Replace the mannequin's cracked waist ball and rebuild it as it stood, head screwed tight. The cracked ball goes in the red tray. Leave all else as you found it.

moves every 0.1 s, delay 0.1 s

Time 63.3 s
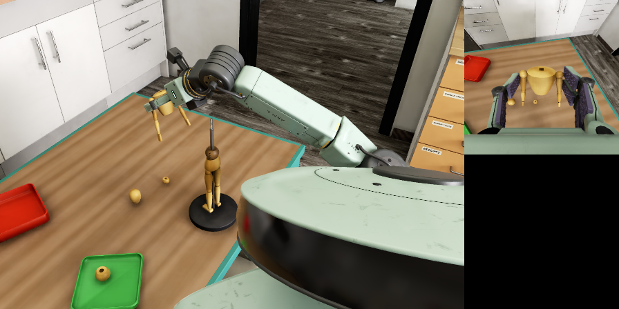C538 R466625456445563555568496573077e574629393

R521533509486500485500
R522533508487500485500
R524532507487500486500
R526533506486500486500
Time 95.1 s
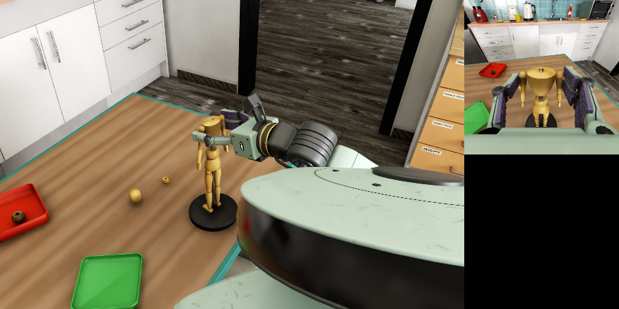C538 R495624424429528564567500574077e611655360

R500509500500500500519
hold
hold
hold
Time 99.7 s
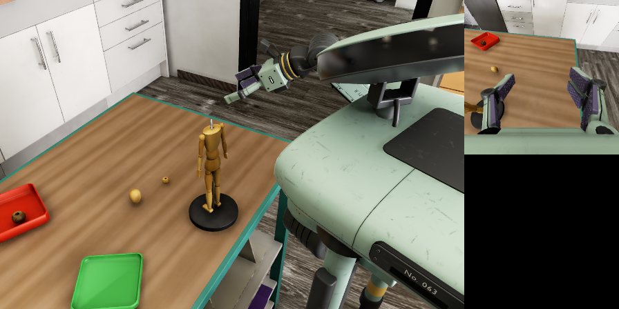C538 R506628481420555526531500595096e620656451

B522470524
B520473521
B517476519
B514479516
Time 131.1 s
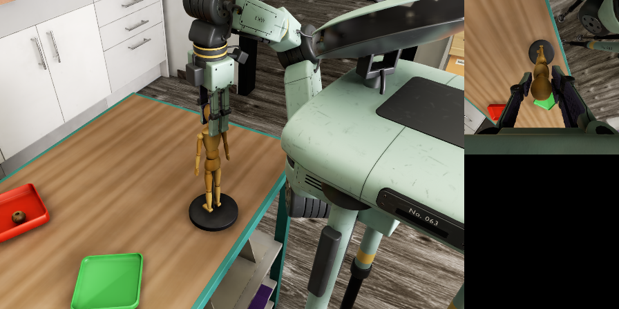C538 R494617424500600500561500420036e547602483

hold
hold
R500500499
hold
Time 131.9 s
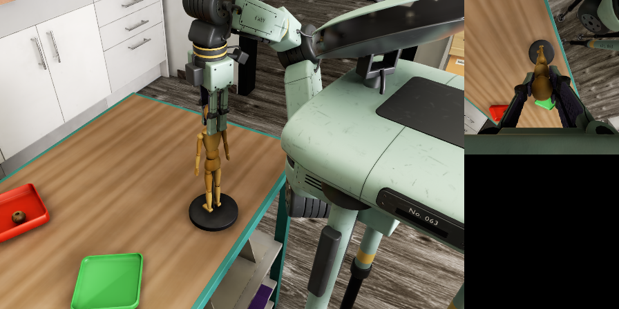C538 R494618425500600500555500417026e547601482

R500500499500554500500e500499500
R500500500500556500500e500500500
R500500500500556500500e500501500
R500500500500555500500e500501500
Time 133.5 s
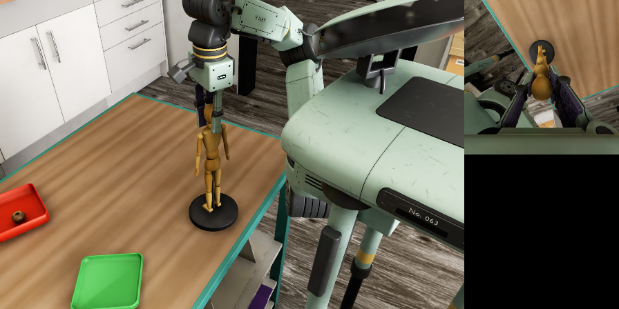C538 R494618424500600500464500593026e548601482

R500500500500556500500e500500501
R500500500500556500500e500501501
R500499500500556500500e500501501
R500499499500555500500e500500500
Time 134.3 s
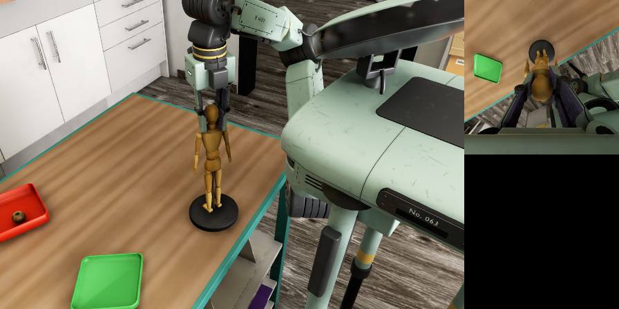C538 R494618424500600500596500527026e548601482

R500500500500555500500e500500500
R500500500500543500500e500500500
R501500500500521500500
R501500500500505500500
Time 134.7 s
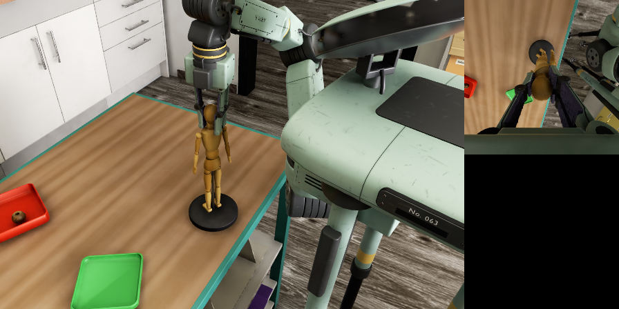C538 R494618424500600500593500463026e548601482

hold
hold
R500500500500500500540
R500500500500500500540
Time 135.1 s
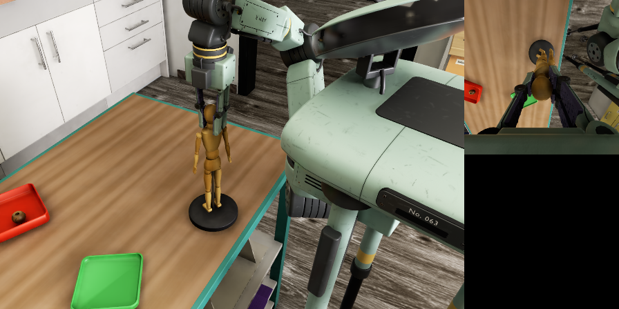C538 R494618424500600500591500459026e548601482

R500500500500500500540
R500500500500500500540
R500500500500500500540
R500500500500500500539
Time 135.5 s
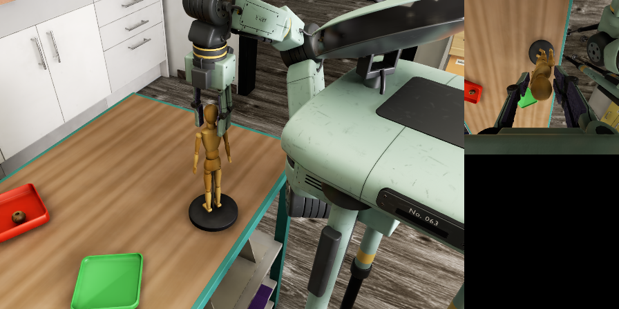C538 R494618424500600500591500459054e548601482

hold
hold
hold
hold
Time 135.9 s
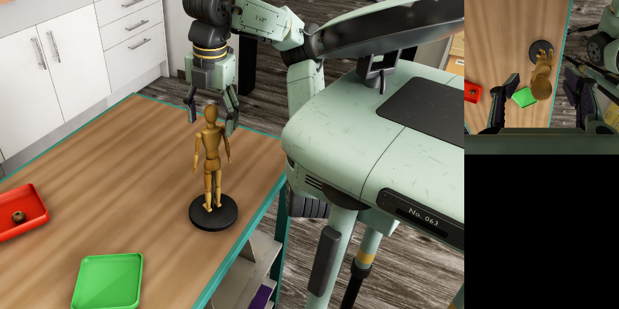C538 R494618424500600500591500459085e548601482

R500500500500491500500
R500500500500475500500e494503503
R500500500500464500500e498501501
R500500500500460500500e501499500
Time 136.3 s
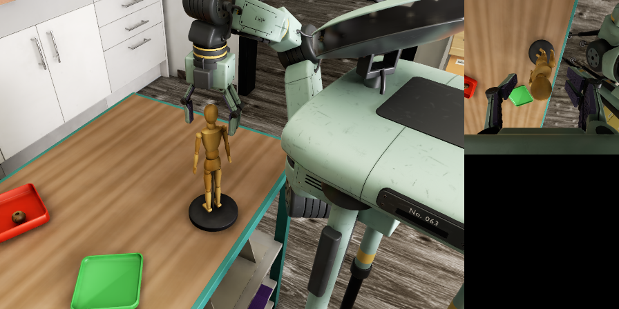C538 R494618424500600500597500474088e547602483

R500500500500460500500e500500500
R500500500500461500500e500500500
R500504500500469500500e500501500
R500509499500484500500
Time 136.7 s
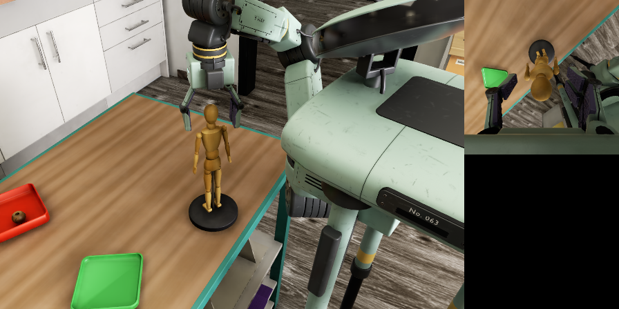C538 R494618424500600500595500532088e547602483

R500512500
R499510500
R499506500
R500502500
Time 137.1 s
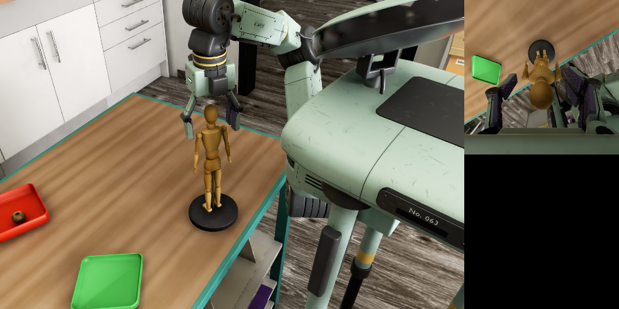C538 R494622424500600500589500545088e547603484

hold
hold
R500500500500500500478
hold
hold
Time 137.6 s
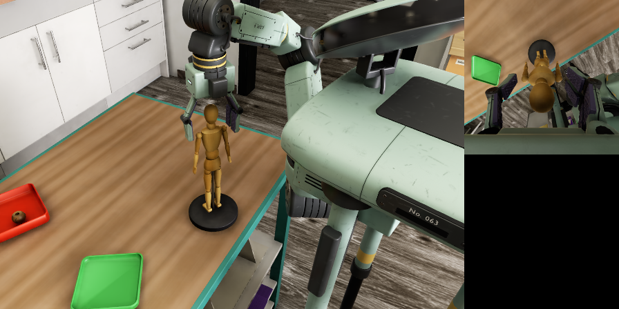C538 R494622424500600500589500545088e547604484

hold
hold
hold
hold
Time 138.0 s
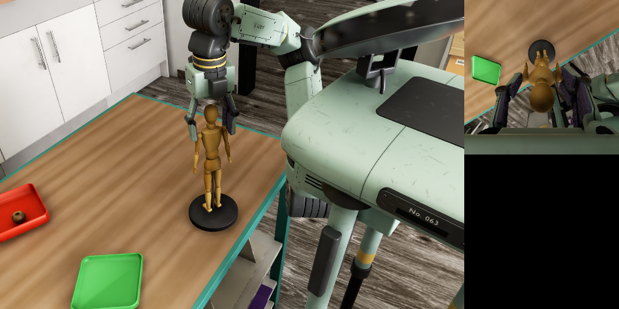C538 R494622424500600500589500545070e547604484

hold
R500500500500498500500
R500500500500495500500
R500500500500491500500
R500500500500487500500
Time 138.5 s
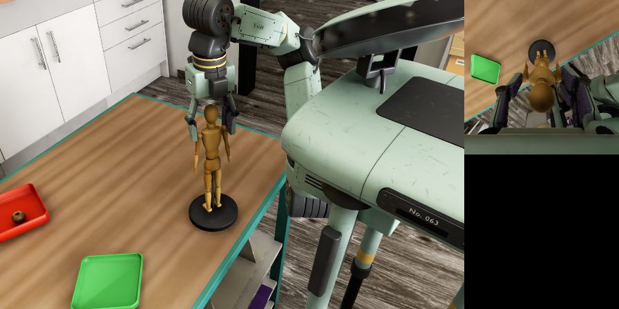C538 R494622424500600500587500550070e545605485

R500500500500485500500
R500500500500484500500e496502501
R500500500500484500500e501499499
R500500499500485500500e501499499
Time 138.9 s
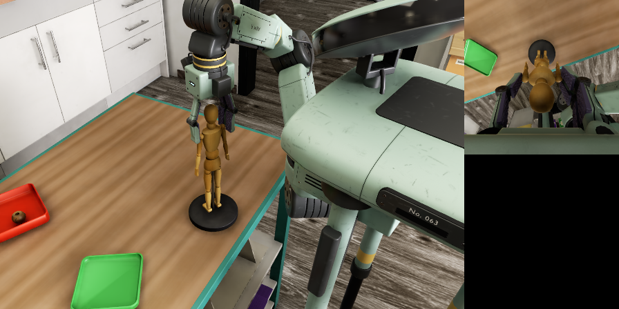C538 R494622424500600500575500566070e543606486

R500500500500485500500e500500500
R500500500500484500500e500500500
hold
R500500500500502500500
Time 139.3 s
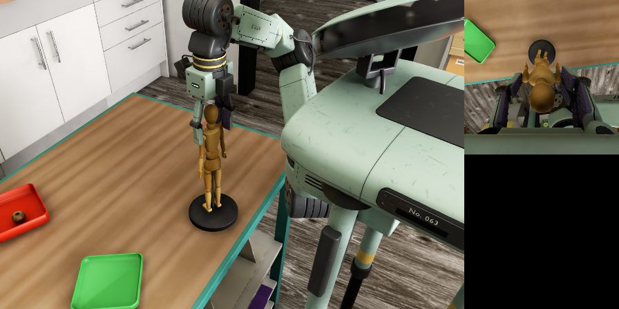C538 R494622424500600500558500581070e543606486

R501500500500508500500
R501500500500508500500
R500500500500505500500
hold
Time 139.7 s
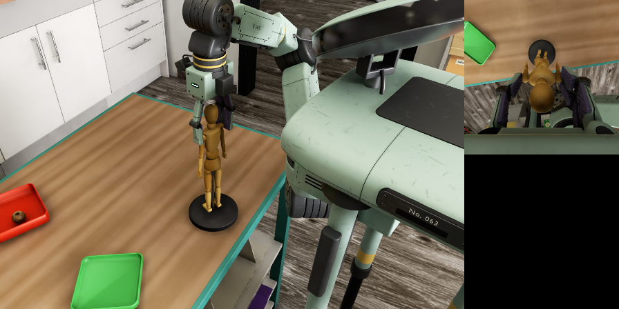C538 R494622424500600500563500577070e546605485

hold
hold
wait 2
R500500500500505500500
R500500500500510500500
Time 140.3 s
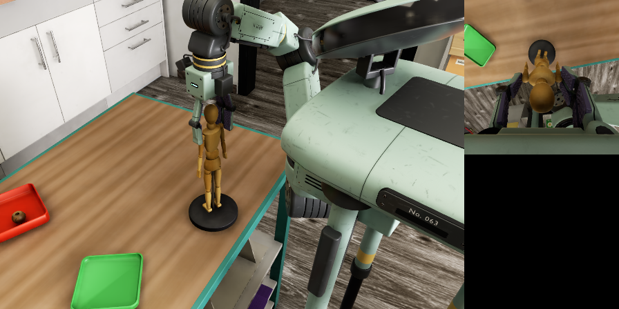C538 R494622424500600500565500576070e546604485

R500500500500513500500
R500500500500513500500
R500500500500511500500
R500500500500507500514e503498499
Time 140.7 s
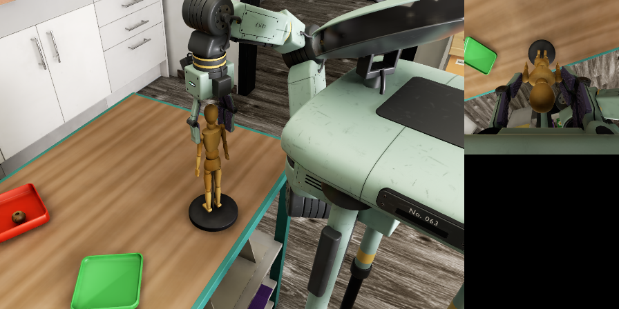C538 R494622424500600500578500562070e551601482

R500500500500503500500
hold
hold
R501499500
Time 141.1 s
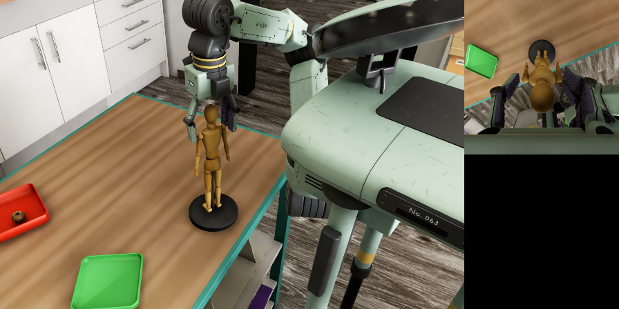C538 R494622424500600500581500559084e551601482

R501493500e495500500
R500487500e491500500
R499487500e490500500
R500491500500497500460
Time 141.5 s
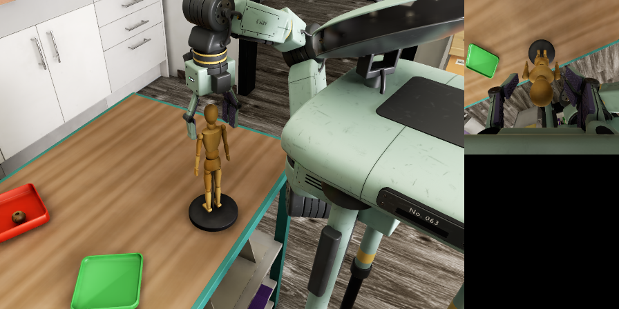C538 R494619424500600500581500559084e548601482

R500495500500478500460e496500500
R500498500500458500460e499500500
R500500500500449500460e500500500
R500501500500447501466e501500500
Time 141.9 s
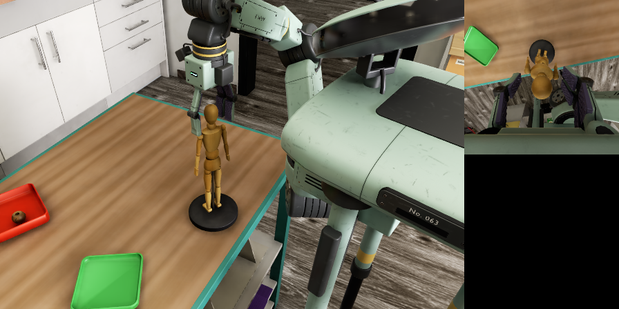C538 R494617424500600500558500581071e547601482

R500500500500447501500e501500500
R501500500501447500500e500500500
R501500500501447500500e500499499
R500500500500446500500e501500500
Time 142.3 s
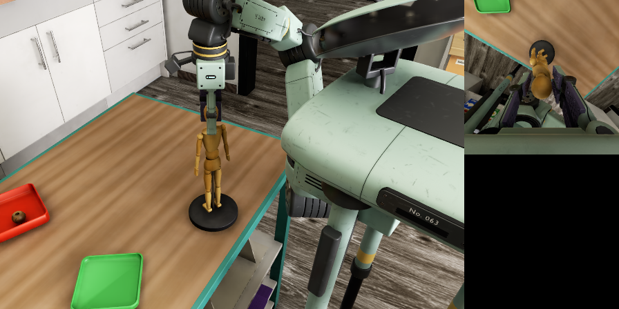C538 R494617424500600500474500597037e547601482

R500500500500446500500e501500500
R500500500500446500500e500500500
R500500500500446500500e500500500
R500500500500447500500e500500500
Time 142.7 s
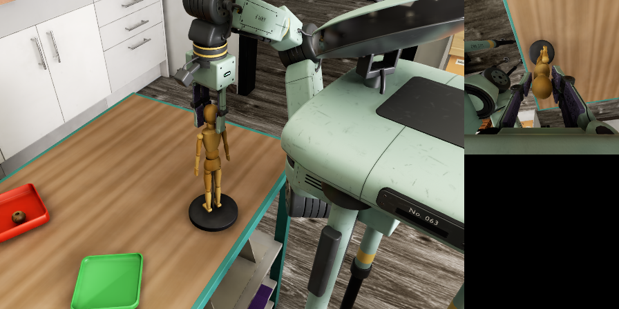C538 R494617424500600500418500557037e547601482

R500500500500446500500e501500500
R500500500500446500500e501500500
R500500500500446500500e501500500
R500500500500447500500e500500500
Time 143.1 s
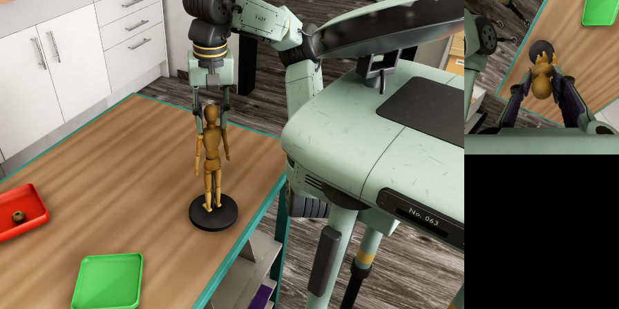C538 R494617424500600500404500471037e547601482

R500500500500447500500e500500500
R500500500500446500500e500500500
R500500500500446500500e501500500
R500500500500448500500e501500500
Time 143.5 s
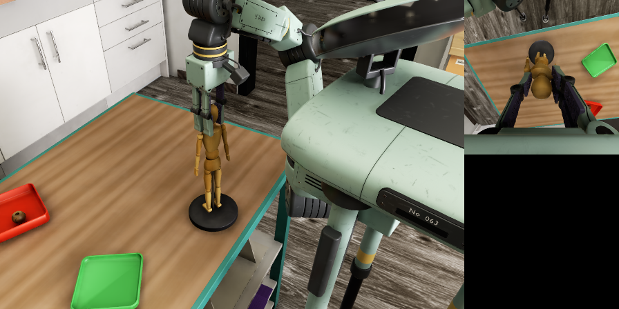C538 R494617424500600500454500411037e547601482

R500500500500447501500e500500500
R499500500500446501500e500500500
R500500500501447500500e500499500
R500500500501451500500e500499499
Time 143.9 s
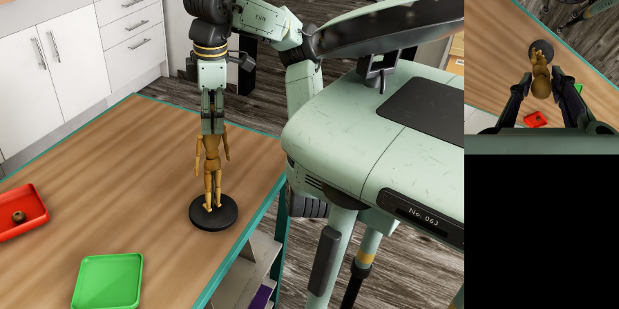C538 R494617424499600499522500402037e547601482

R500500500500468500500e500500500
hold
hold
R500500500500500500481
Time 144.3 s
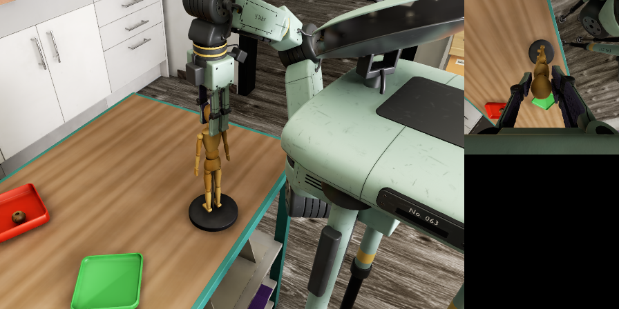C538 R494617424500600500564500423037e547601482

hold
hold
hold
hold
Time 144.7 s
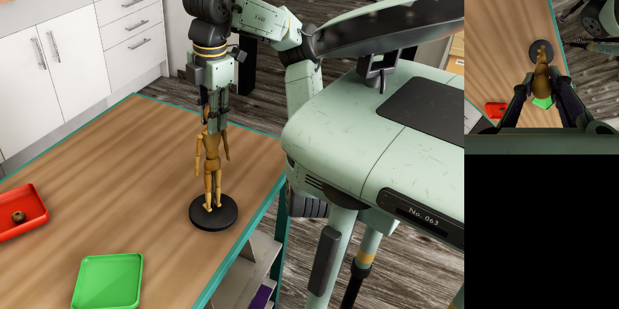C538 R494617424500600500564500423027e547601482

hold
hold
hold
hold
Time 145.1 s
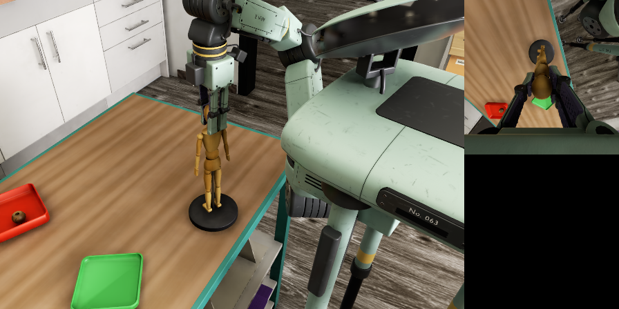C538 R494617424500600500564500423027e547601482

R500503500500503500500
R500506500500509500500e499503502
R500506500500527500500e496505504
R500506500500545500500e502501501
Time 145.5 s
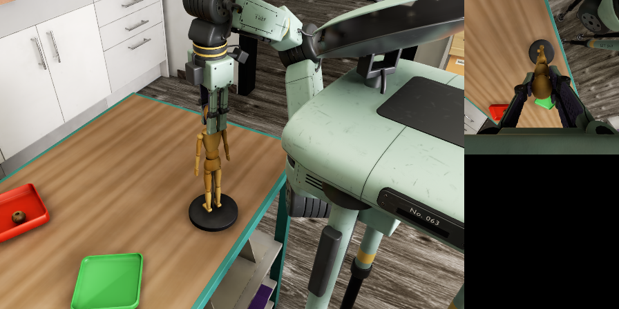C538 R494617424500600500556500417027e547601482

R500506500500554500500e508498498
R500506500500555499500e506499499
R500506500500556499500e502502501
R500506500500557500500e501503502
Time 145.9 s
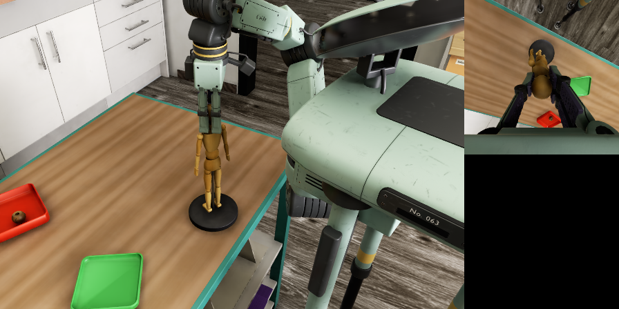C538 R494617424500600500481500402027e548600482

R500506500500555500500e500503502
R500506500500556500500e500502502
R500506500499555500500e501503502
R500506500499556500500e501503502
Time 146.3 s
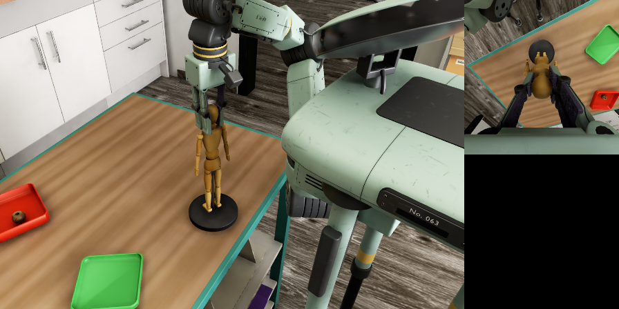C538 R494617424500600500410500456027e548600482

R500506500499556500500e501503502
R500506500500555500500e500503503
R500506500500555500500e500503503
R500506500500555500500e501503503
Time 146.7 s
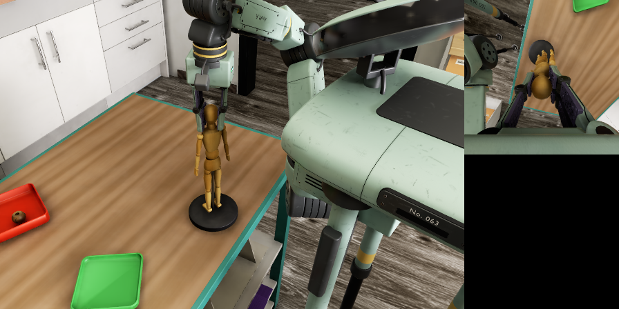C538 R494617424500600500404500526027e548600482

R500506500500555500500e501503502
R500506500500556500500e501503502
R500506500499557500500e501503502
R500506500499556500500e501503503
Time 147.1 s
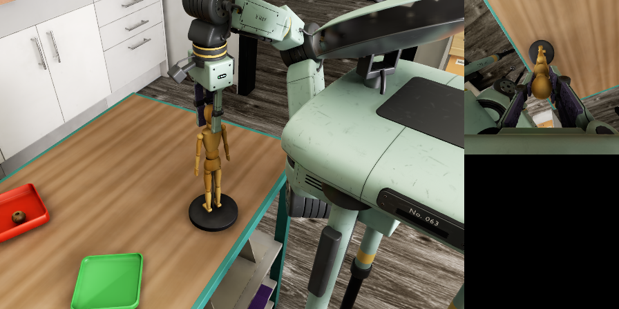C538 R494617424500600500463500593027e548600482

R500506500500555500500e501502502
R500506500500556500500e500503502
R500506500499556500500e500503502
R500506500499556500500e501503502
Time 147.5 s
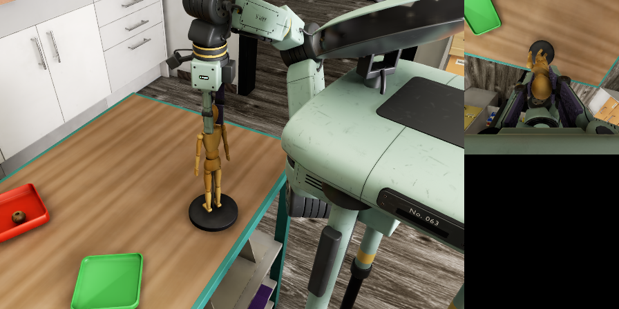C538 R494617424500600500543500590027e548600482

R500506500500556500500e501502502
R500506500500557499500e500502502
R500506500500556499500e501502502
R500505500500554500500e502501501
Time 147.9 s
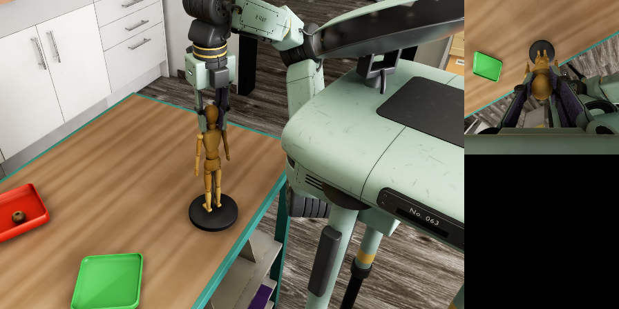C538 R494617424500600500591500541027e548601482

R500505500500544500500e502501501
R500504500500531500500e501501501
R500501500500517500500e499501501
R500498501500508500500
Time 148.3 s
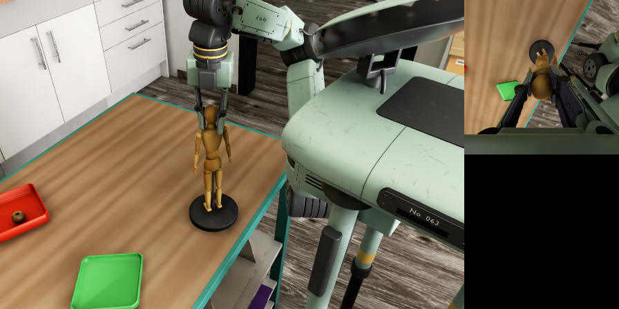C538 R494618424499600500599501486027e548601482

R500498501499509500500e498501501
R500498500499512500500e497501501
R500498499500509500500
hold
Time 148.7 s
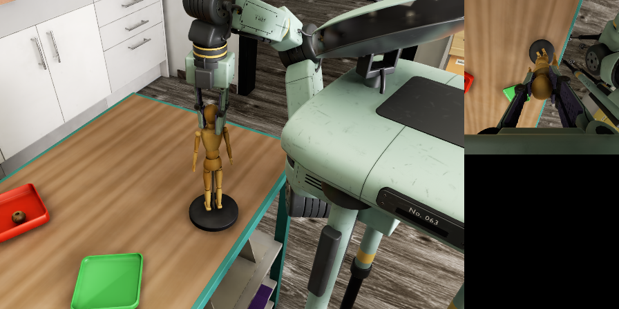C538 R494618424500600499596500473027e547601482

hold
hold
hold
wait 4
R500498500500497500500
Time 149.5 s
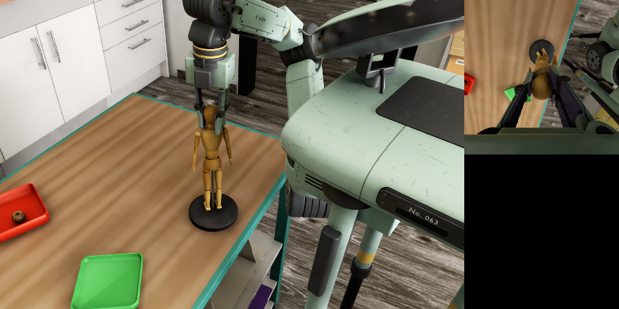C538 R494618424499600500596501472027e548601482

R500498500500484500500e497500500
R500498500501470500500e499499499
R501498500500464500500e500499499
R500499500500465500500e500499499
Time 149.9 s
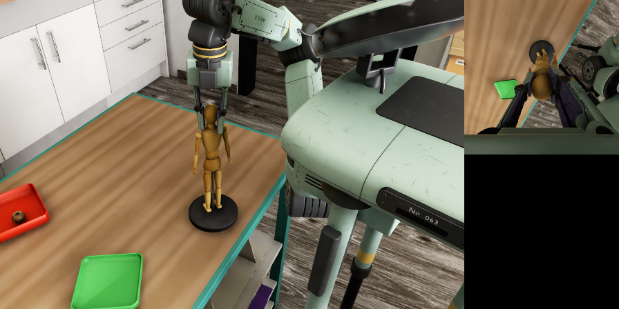C538 R494617424500600500600500502027e547601482

R500500500500478500500
R501501500
R501501500501499500500
hold
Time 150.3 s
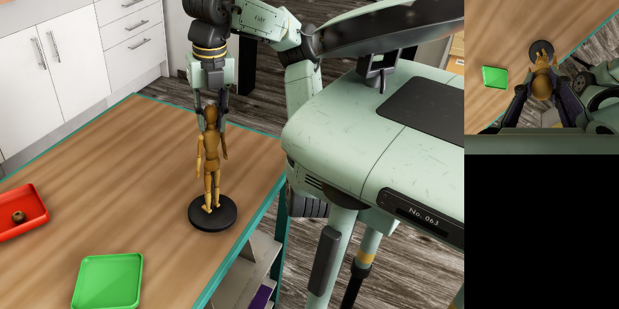C538 R494617424499600500596501528027e547601483

hold
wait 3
R500500501500500499523
hold
R501500501
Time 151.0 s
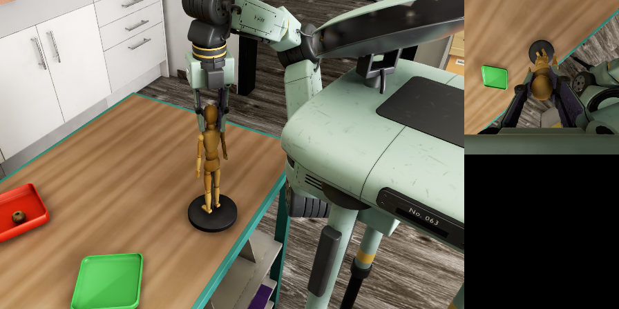C538 R494617424500600499596500529028e547601483

hold
hold
hold
R500499500500500501516
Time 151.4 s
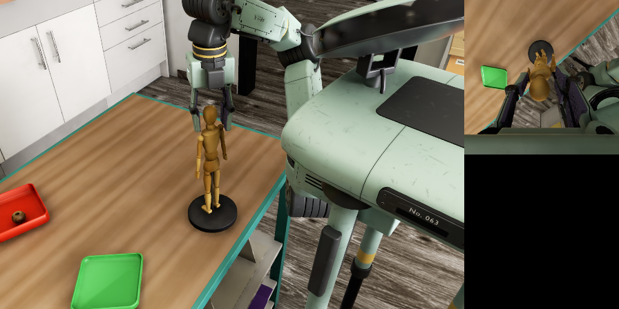C538 R494617424500600500596500528050e547601483

R500493500499500504500
R501486500498501508500
R502478500497501512500
R502473501497500515500
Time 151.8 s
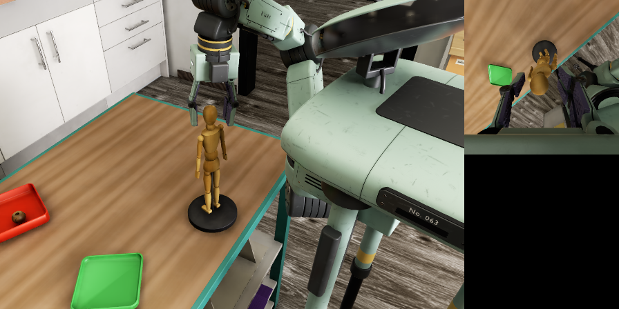C538 R494613424492600498596508528065e548602483

R504471500496500516500
R507474499497500515500
R518480496502500512500
R528487492506501510500
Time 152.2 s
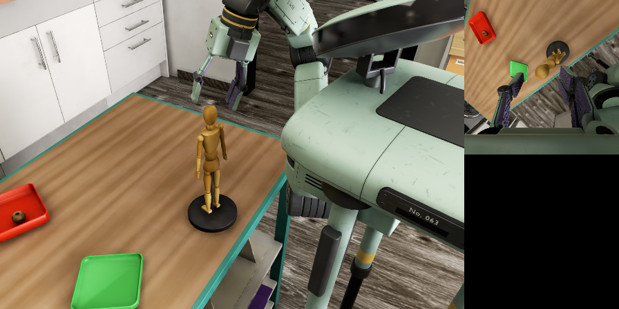C538 R497601424469595494591531527066e554603484

R533493490508502507500e531492490
R531496491508502505500e539491485
R523498494506501503500
R515499496504500502500
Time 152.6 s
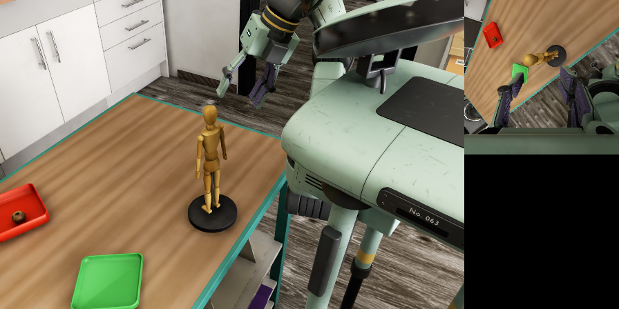C538 R511598420459591506588538529066e569600479

hold
R501500500
hold
hold
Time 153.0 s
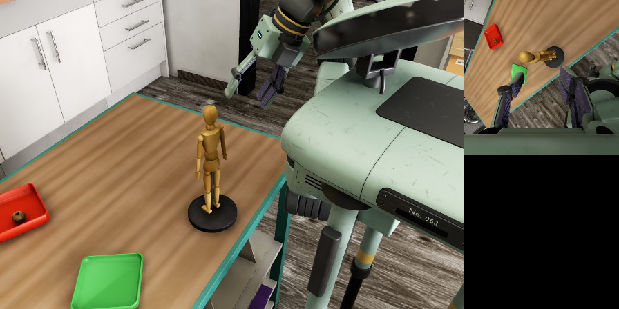C538 R513598420458591507588538530066e569600478

hold
hold
hold
hold
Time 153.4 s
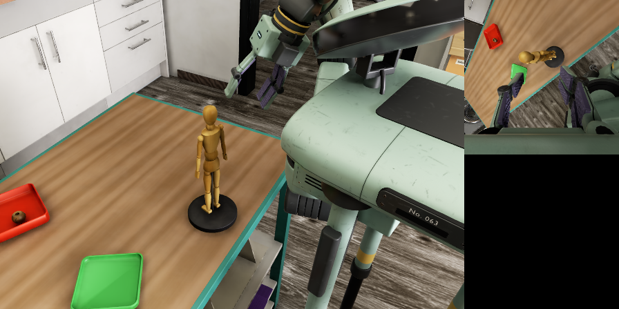C538 R513598420458591507588538530066e569600478

hold
hold
hold
hold
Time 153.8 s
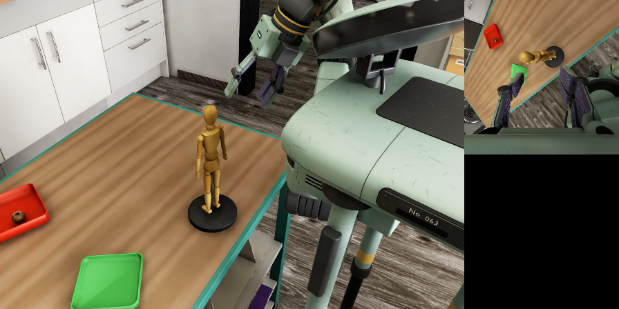C538 R513598420458591507588538530066e569600478

done
